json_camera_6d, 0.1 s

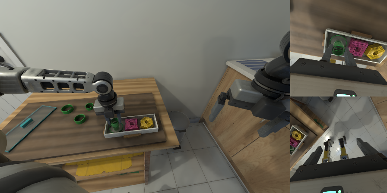R 253 76 296, 0 75 66, 92 26 -30, 110. L -141 113 495, 0 76 65, 99 -9 10, 37. Base. Camera 1291, 0 -75 -66
{"right": {"position": [0.253, 0.076, 0.296], "rotation": [0.400, -0.602, 0.691, 0.917, 0.262, -0.301], "gripper": 0.110}, "left": {"position": [-0.141, 0.113, 0.495], "rotation": [-0.135, -0.649, 0.749, 0.991, -0.086, 0.104], "gripper": 0.037}, "base": [0.000, 0.000, 0.000]}

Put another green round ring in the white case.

{"right": {"position": [0.253, 0.077, 0.296], "rotation": [0.400, -0.602, 0.692, 0.917, 0.262, -0.301], "gripper": 0.110}, "left": {"position": [-0.142, 0.116, 0.498], "rotation": [-0.135, -0.649, 0.748, 0.991, -0.086, 0.104], "gripper": 0.032}, "base": [0.000, 0.000, 0.000]}
